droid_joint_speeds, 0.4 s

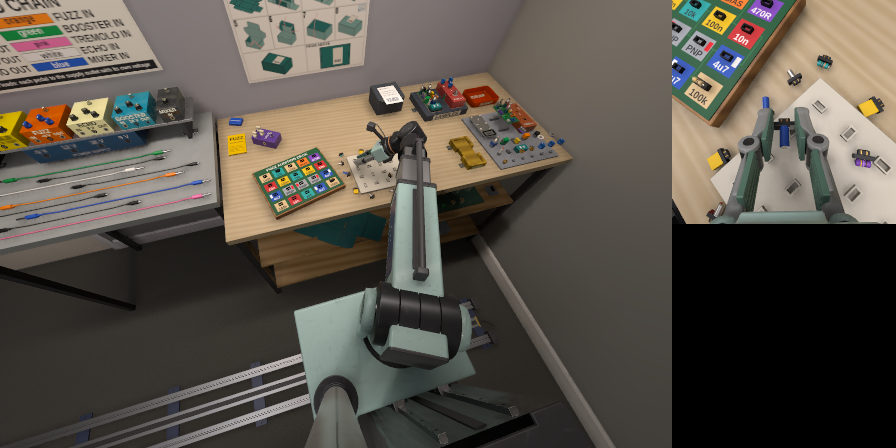R joints 26 82 88 33 46 -79 99, 656 -122 69, 40 59 -70, 76 -65 -11, 20. Torso joints 687. Base. Camera 18 152 790, 47 -13 -87, -27 -96 0

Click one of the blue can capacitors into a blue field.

[-0.34, 0.15, 0.005, 0.007, -0.68, -0.07, 0.82, 1.00, 0.000, 0.000, 0.000, 0.000]
